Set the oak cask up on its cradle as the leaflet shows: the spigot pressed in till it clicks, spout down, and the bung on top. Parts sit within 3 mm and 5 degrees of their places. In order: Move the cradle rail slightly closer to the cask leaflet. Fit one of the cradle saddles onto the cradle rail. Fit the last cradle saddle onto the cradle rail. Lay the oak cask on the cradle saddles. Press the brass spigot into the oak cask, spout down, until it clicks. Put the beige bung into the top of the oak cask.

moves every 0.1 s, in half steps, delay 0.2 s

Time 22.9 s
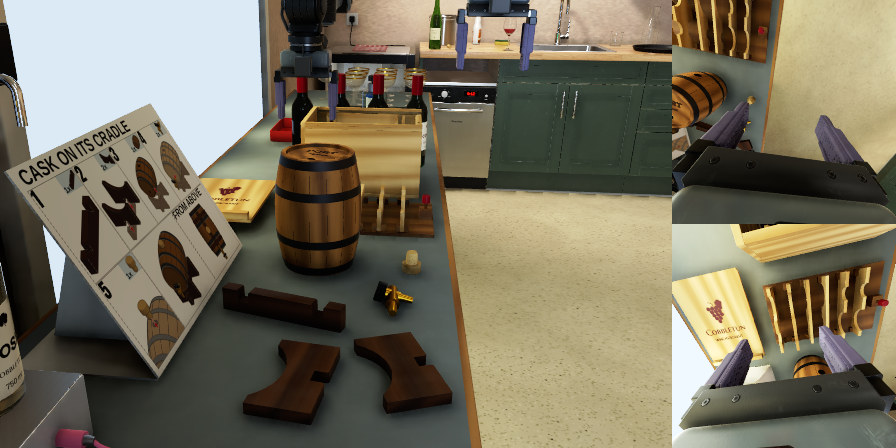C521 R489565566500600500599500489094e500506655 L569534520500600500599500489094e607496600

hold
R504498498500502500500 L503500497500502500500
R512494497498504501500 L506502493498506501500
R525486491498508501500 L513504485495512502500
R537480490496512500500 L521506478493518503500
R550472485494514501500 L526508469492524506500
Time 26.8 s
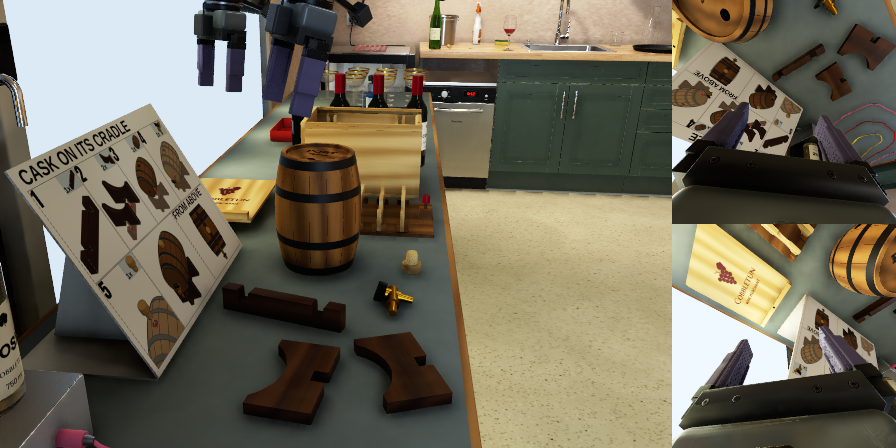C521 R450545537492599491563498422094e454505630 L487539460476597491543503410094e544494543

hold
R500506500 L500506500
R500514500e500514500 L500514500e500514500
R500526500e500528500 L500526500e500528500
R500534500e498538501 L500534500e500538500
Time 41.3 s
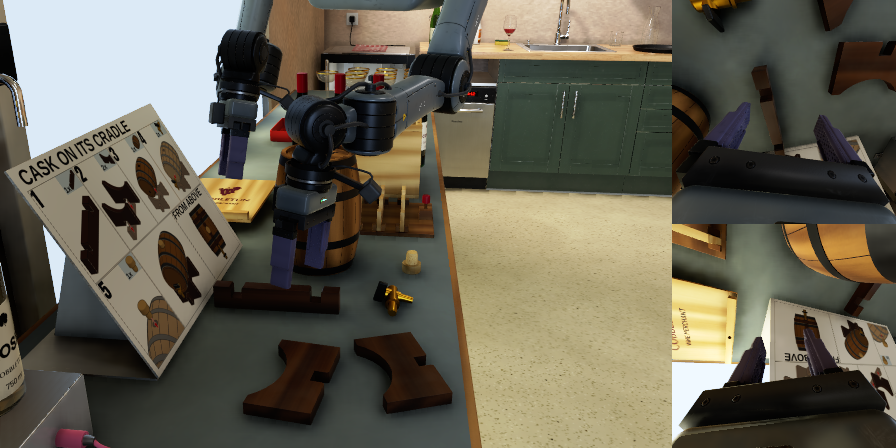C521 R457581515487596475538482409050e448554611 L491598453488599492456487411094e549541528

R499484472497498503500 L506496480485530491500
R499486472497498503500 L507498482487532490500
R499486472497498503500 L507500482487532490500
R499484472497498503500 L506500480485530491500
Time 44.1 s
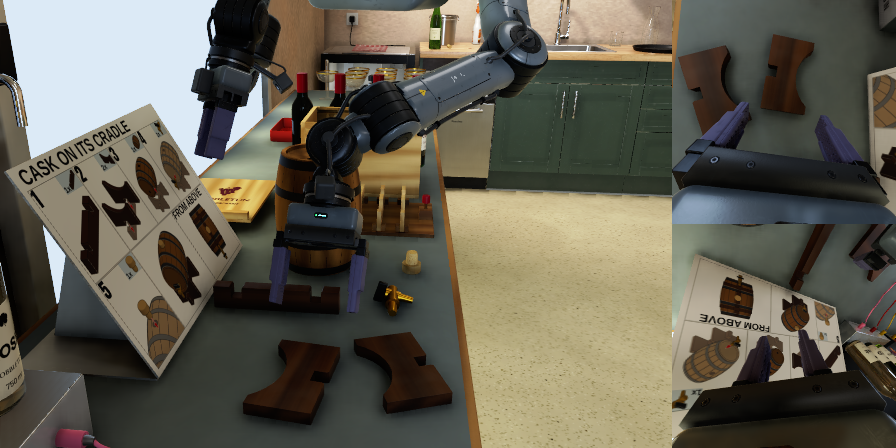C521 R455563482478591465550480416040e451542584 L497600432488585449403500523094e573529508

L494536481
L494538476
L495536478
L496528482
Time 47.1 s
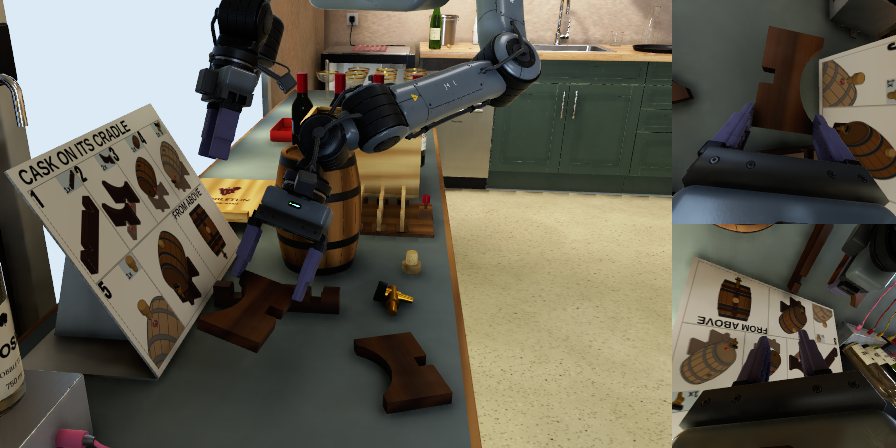C521 R459563481478591465552480417040e453542582 L483598441465582455407474525080e575533513

B490526549
B493519536
B497509517
hold
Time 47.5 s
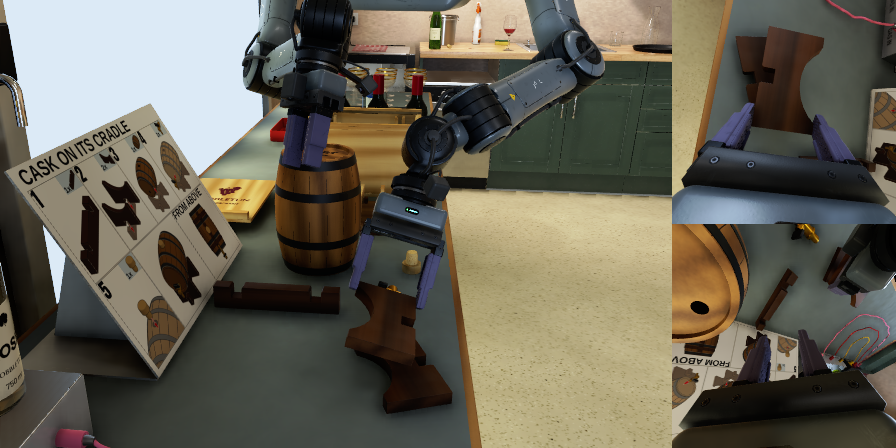C521 R495563470484591462564480426040e472542570 L525598435473582450404474510080e603533521

hold
hold
hold
hold
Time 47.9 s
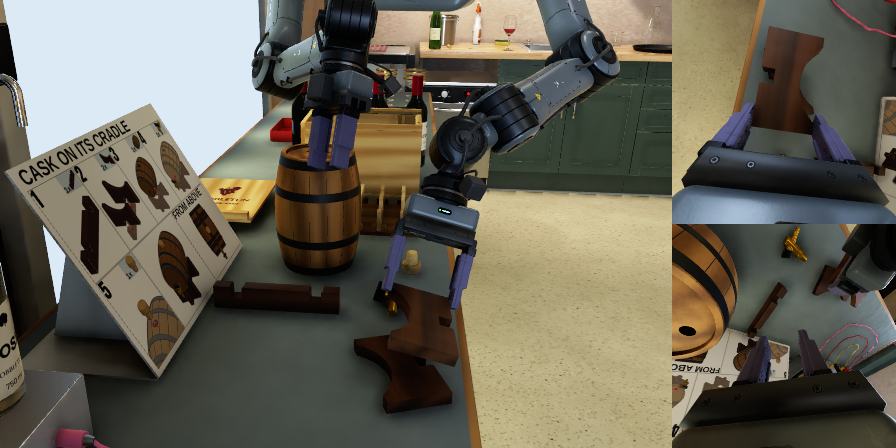C521 R500563469485591461566480428040e475542568 L531598435474582449404474507080e608533523

hold
R490504491 L489498505500500504500
R481508482 L479494511500502509500
R466512467 L461490520499502518500
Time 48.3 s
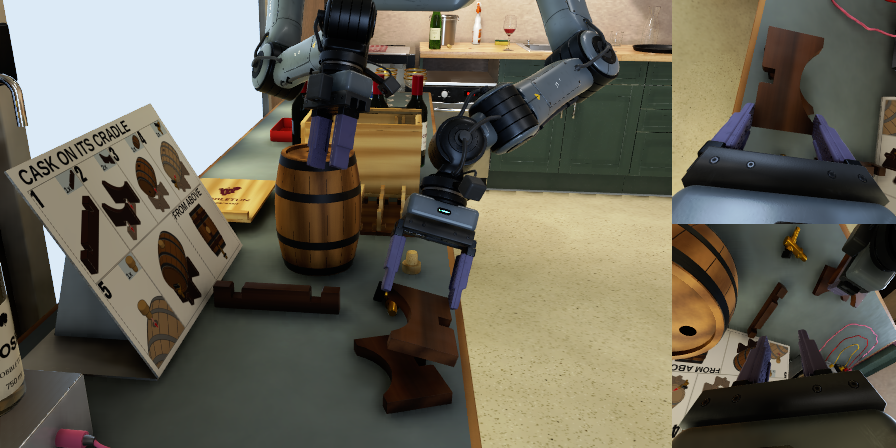C521 R501563469485591461566480428040e475542568 L532598434474582449404474507080e608533522

R451518454 L447486528500502524500
R439524446 L434484533498504531500
R436526443500498500500 L427482537498506536500
R444522448501492502500 L429482538501506537500
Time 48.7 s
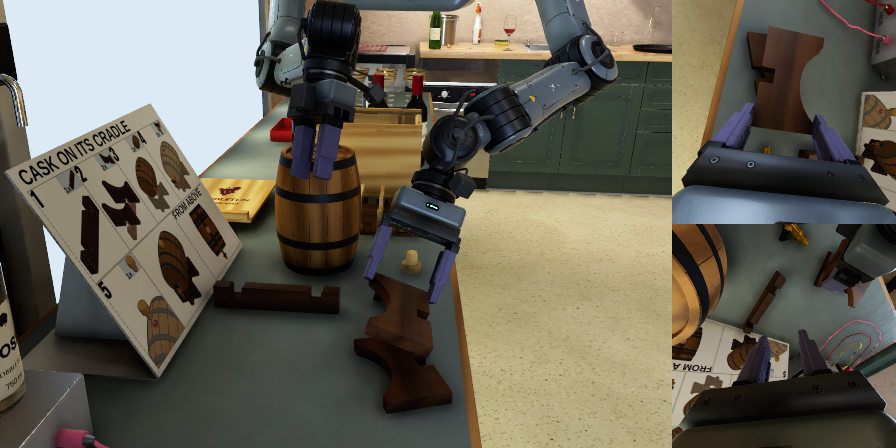C521 R493566462485591461566480428040e477541566 L524596439464578450408462508080e608536525

R458516459500486500500 L436482533501506537500
R474510474502480499500 L445484529501506537500
R488506488504476498500 L453486527503508536500
R495502493504472498500 L458486523503508536500
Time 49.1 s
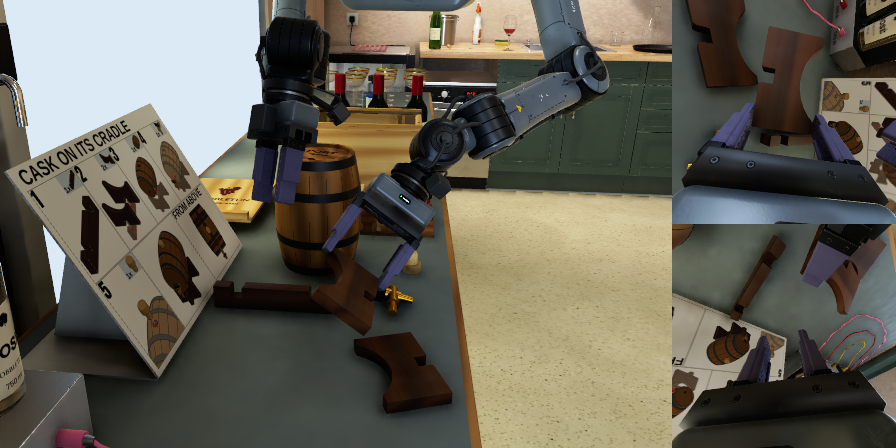C521 R481571451488591461570480431040e479536561 L508592447441565452422438512080e607541530

R498500496504470498500 L461486520503508536500
R500500500504470498500 L461486521503508536500e481516521
R502500499504470498500 L461486521503508536500
R500500500504470498500 L461488521503508536500
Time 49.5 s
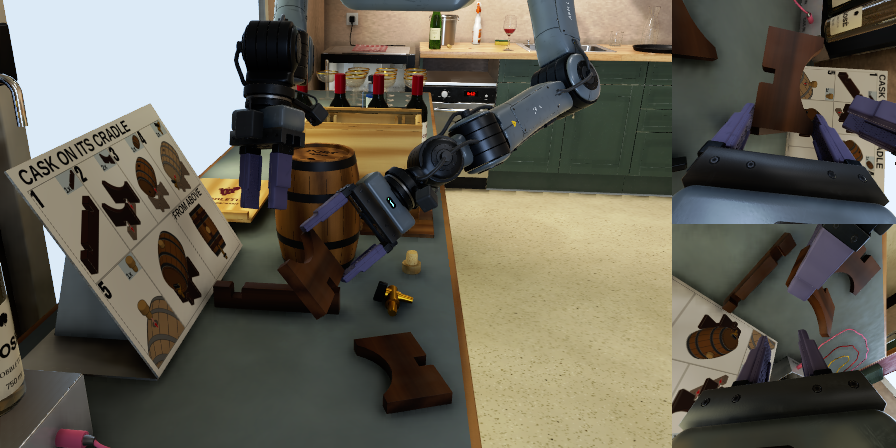C521 R480572449497593463583482447040e481535559 L498589452423547457443419514080e605544534

R500500500504472498500 L463486521503506536500
R500500500504474498500 L467486519503506531500
R501500502504478498500 L472488517502506525500
R500500500502484499500 L481490511502504519500
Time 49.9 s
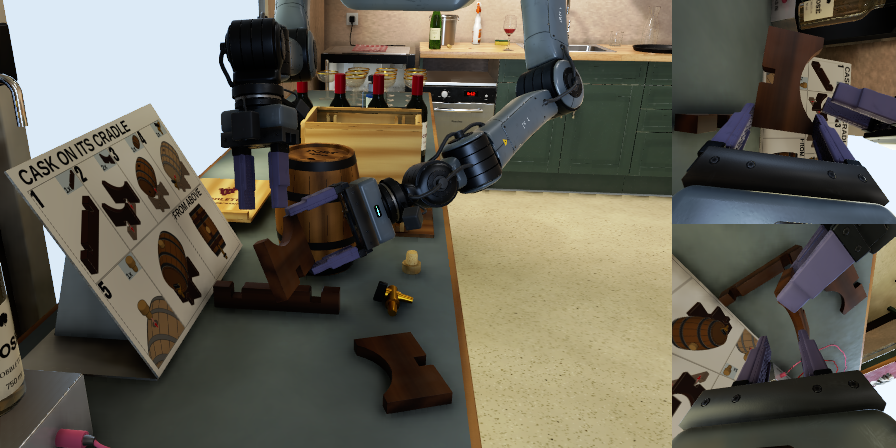C521 R480572449506594466593482467040e482533558 L490586457410524463468406515080e599546538

R500500500502490499500 L488494507501502513500
L495498504501502506500
hold
hold
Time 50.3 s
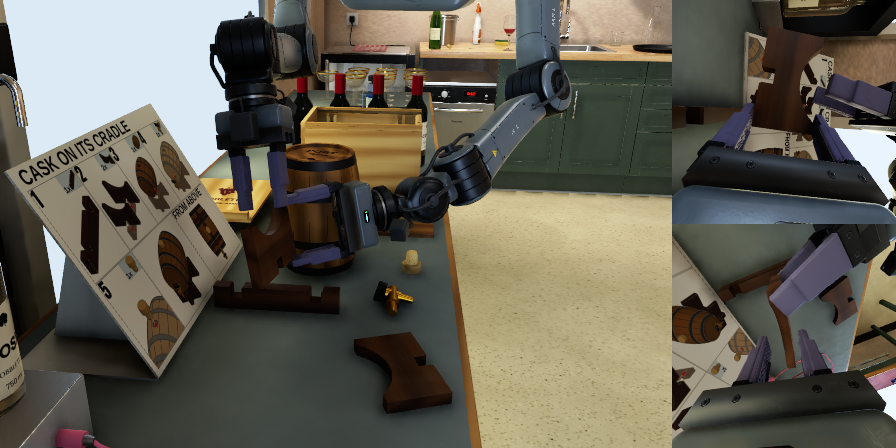C521 R480572449511594469596481479040e482531556 L485584460406511466484402514080e595547538

hold
hold
hold
R500510496501500502500
R500522491501502502500
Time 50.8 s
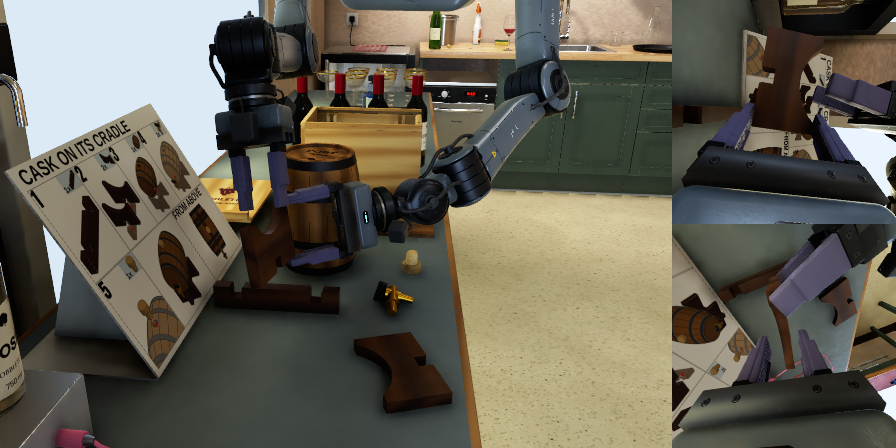C521 R480572449511594469596481479040e482531556 L485584460406510467484402514080e595546538

R501534487501502502500
R504542485
R505538487
R503526492500500500500
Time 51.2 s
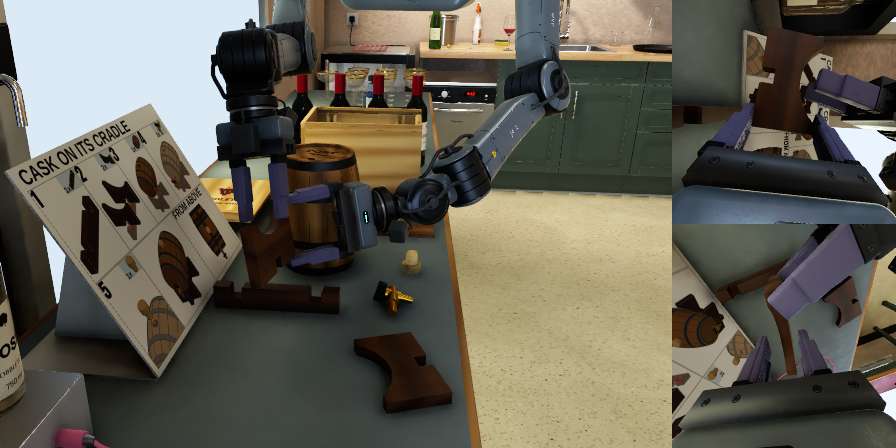C521 R480577448510595469596483478040e481529555 L485584460406510467484402514080e595546538

R500512496
hold
hold
R500500500500500500460
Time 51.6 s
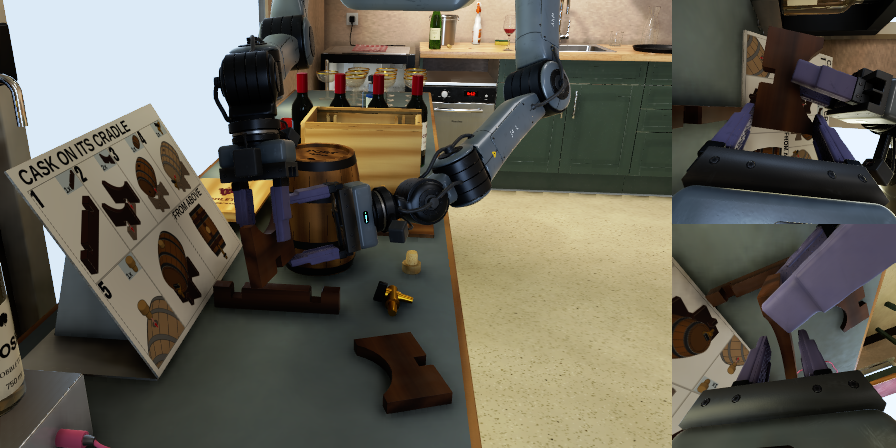C521 R481583446510595470596483478040e480527553 L485584460406510467484402514080e595546538

hold
hold
hold
hold
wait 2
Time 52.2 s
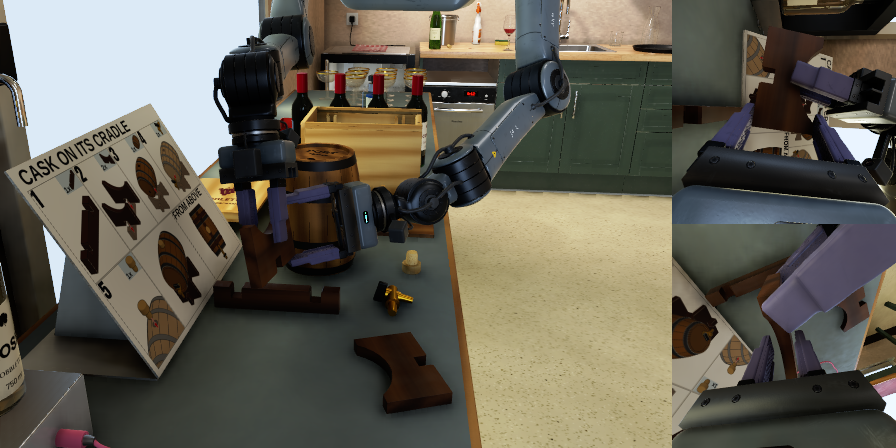C521 R481583446510595470596483478025e480527553 L485584460406510467484402514080e595546538

hold
L501498497500498500514
hold
hold
L502500499
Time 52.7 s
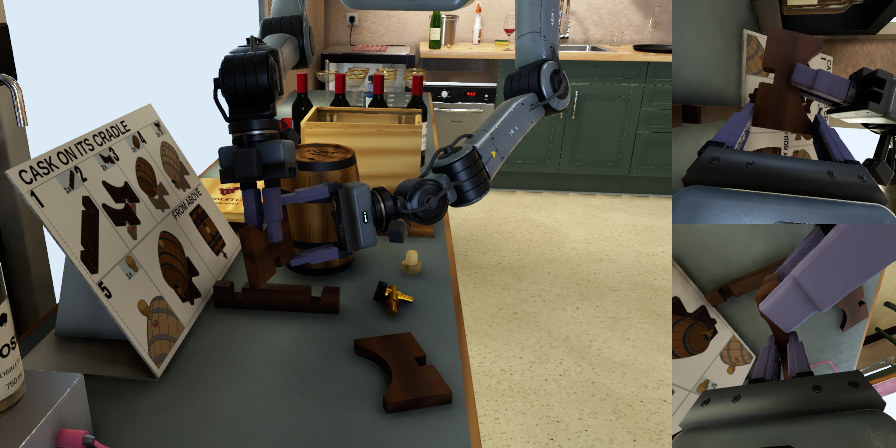C521 R481583446510595470596482478016e480527553 L485584460406510467484402513080e595546538

L502502504
L517500508
R499500503 L533498512
R492508512503498503500 L552496519
